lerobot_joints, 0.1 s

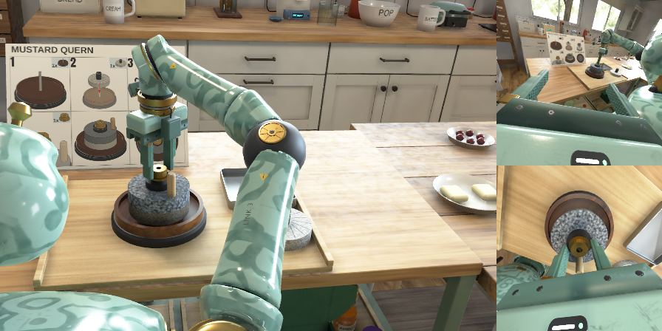R joints 145 26 -107 68 -106 124 -45, 637 -197 993, 1 0 -100, 65 -76 0, 42. L joints 91 67 57 143 -96 133 3, 242 293 1133, 83 -55 -7, -55 -83 -4, 110. Torso joints 111. Base. Camera -244 -167 1457, 87 -20 -46, -20 -98 6
{"right_j1.pos": 144.6, "right_j2.pos": 26.4, "right_j3.pos": -106.6, "right_j4.pos": 67.7, "right_j5.pos": -106.1, "right_j6.pos": 124.0, "right_j7.pos": -44.5, "right_grip.pos": 38, "left_j1.pos": 91.4, "left_j2.pos": 66.7, "left_j3.pos": 56.8, "left_j4.pos": 143.0, "left_j5.pos": -96.2, "left_j6.pos": 132.8, "left_j7.pos": 3.2, "left_grip.pos": 100, "t1.pos": 111.4, "forward.pos": 0.0, "left.pos": 0.0, "turn_left.pos": 0.0}

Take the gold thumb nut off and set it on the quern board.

{"right_j1.pos": 143.9, "right_j2.pos": 26.5, "right_j3.pos": -105.2, "right_j4.pos": 67.4, "right_j5.pos": -108.0, "right_j6.pos": 125.4, "right_j7.pos": -19.2, "right_grip.pos": 38, "left_j1.pos": 91.5, "left_j2.pos": 66.8, "left_j3.pos": 56.7, "left_j4.pos": 143.0, "left_j5.pos": -96.2, "left_j6.pos": 132.8, "left_j7.pos": 3.2, "left_grip.pos": 100, "t1.pos": 111.3, "forward.pos": 0.2, "left.pos": 0.2, "turn_left.pos": 0.0}
